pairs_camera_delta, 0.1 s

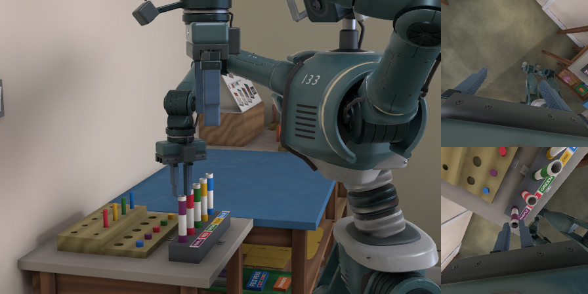R -92 104 1578, 0 98 19, 87 -10 49, 19. L -19 -50 922, 1 98 19, -12 -19 97, 110. Base. Camera 563, -1 -98 -19

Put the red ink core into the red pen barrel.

R: position x=-13 y=-11 z=+6 grip=+7 | base forward=+0 left=+0 turn_left=+0.0
